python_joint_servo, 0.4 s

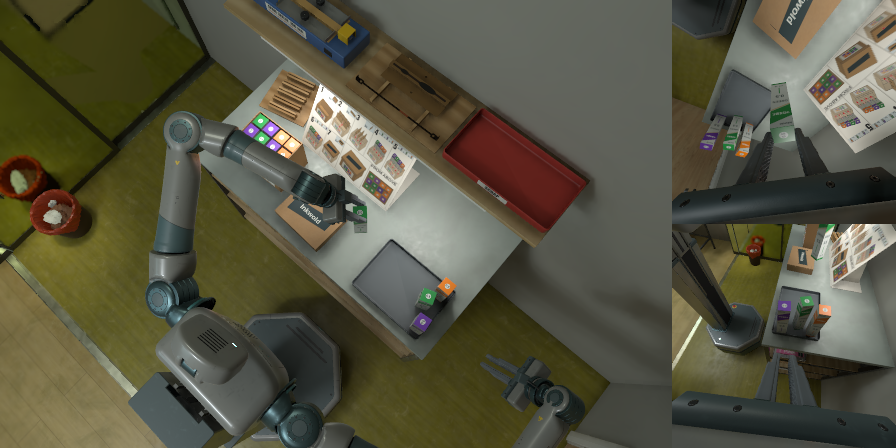R joints 89 78 -80 83 -56 96 -82, 525 -508 263, -2 57 -82, 100 4 0, 16. L joints 118 34 -107 116 92 -55 38, 604 40 317, 35 -37 -86, 72 69 0, 40. Torso joints 753. Base. Camera 275 -261 1723, 17 22 -96, 68 -74 -5
right.servo_j([1.555, 1.359, -1.388, 1.451, -0.981, 1.674, -1.439])
right.gripper.move(0.016)
left.servo_j([2.067, 0.596, -1.862, 2.028, 1.613, -0.953, 0.657])
left.gripper.move(0.040)
torso.move(0.753)
base.move(0.000, 0.000, 0.000)

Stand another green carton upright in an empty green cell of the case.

right.servo_j([1.555, 1.359, -1.388, 1.449, -0.982, 1.675, -1.440])
left.servo_j([2.169, 0.811, -1.895, 2.113, 1.641, -1.061, 0.712])
left.gripper.move(0.037)
